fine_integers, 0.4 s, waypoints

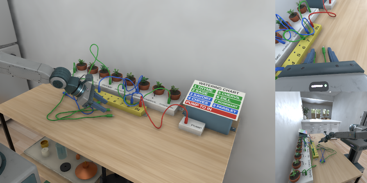R 568 -60 63, 49 -57 -66, -83 -53 -16, 44. Base. Camera -76 -588 625, 75 42 -51, 51 -86 4
56775,-6020,6344,22808,-13491,11279,4420,0,0,0

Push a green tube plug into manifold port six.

56244,-5787,5430,22950,-11314,10737,4420,13,0,-2
